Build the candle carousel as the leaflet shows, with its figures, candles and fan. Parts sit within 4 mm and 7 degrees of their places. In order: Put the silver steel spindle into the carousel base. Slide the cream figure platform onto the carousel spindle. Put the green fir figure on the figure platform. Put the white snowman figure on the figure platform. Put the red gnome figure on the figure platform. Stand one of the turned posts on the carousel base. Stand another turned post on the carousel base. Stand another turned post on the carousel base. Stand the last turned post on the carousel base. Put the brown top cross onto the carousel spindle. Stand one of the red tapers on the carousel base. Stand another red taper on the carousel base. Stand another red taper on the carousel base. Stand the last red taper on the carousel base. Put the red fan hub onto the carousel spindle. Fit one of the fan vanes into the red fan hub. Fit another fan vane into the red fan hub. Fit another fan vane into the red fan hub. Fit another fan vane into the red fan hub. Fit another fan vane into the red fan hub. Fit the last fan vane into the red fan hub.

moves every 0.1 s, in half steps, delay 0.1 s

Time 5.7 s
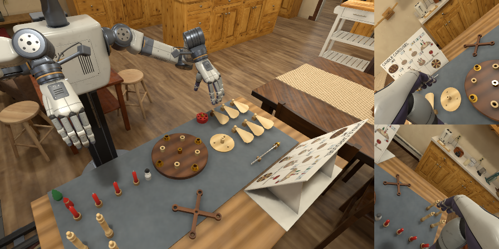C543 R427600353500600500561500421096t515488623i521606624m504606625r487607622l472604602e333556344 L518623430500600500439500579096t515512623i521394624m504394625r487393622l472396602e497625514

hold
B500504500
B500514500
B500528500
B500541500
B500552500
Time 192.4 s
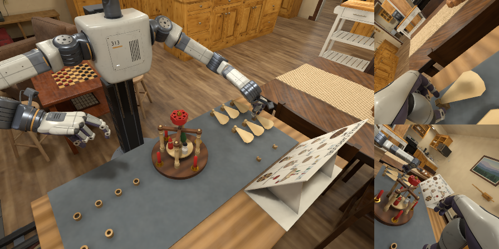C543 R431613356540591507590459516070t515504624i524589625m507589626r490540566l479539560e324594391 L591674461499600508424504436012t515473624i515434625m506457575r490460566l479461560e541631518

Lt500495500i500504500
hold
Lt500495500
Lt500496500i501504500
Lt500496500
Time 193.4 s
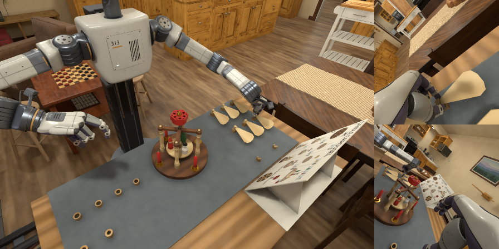C543 R431613356540591507590459516070t515504624i524589625m507589626r490540566l479539560e324594391 L591674461499600508424504436002t515465625i516441626m506457575r490460566l479461560e541631518

L500498500t501488496i502511496
L500486500m500500497r500500497l501499497
L500472500t501488496i501511496m500500497r500500497l501499498
L500466500m500500497l501499498
L500468500m500500497r500500497l500500498
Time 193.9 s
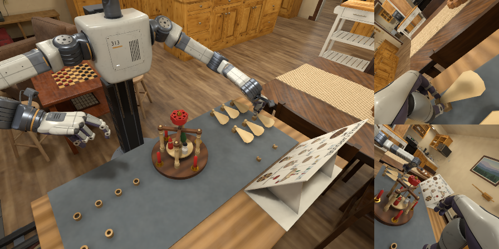C543 R431613356540591507590459516070t515504624i524589625m507589626r490540566l479539560e324594391 L591670461499600508424504436000t515464624i516442625m506456570r490460562l479460555e541630518

L500480500m500500497l500500498
Lm500500497r500499497l500500498
hold
Lm500500497r500499498l500499498
hold
L491494498500504502500m500500497r500499498
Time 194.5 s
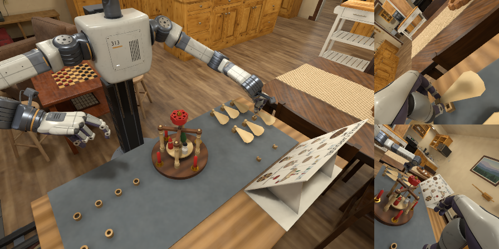C543 R431613356540591507590459516070t515504624i524589625m507589626r490540566l479539560e324594391 L591667461499600508423504436000t515464624i516442625m506456565r490459558l478459552e542629518

L478482492500512502500
L465468487498524500500e509486523
L452458483498534500500e515474532
L443452481498538500500e517468531
L439450482498538502500e513470526
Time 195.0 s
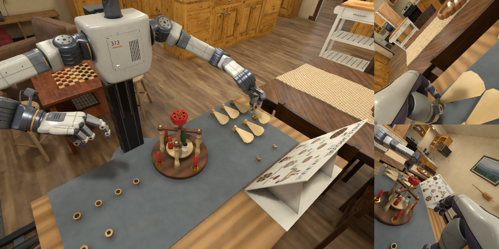C543 R431613356540591507590459516070t515504624i524589625m507589626r490540566l479539560e324594391 L583660458500600507413503451000t515464624i516442625m506456563r490458556l478458551e544626522

L441450479498540502500e512470520
L441450481498540502500
L441450481498540502500
L441450479498538502500e507480507
L441450479498540502500e511464506
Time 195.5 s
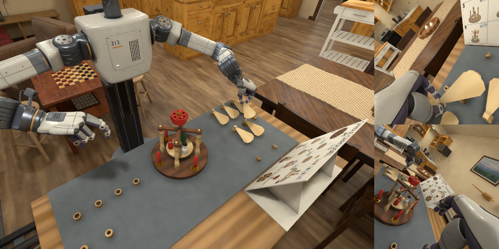C543 R431613356540591507590459516070t515504624i524589625m507589626r490540566l479539560e324594391 L567647453501600505401502485000t515464624i516442625m506456563r490458556l478458551e546620527

L441450479498540502500e516450507
L441450481498540502500e515444505
L443450481498538502500e513450503
L441450481498538502500e507464496
L441450481498538502500e507462496
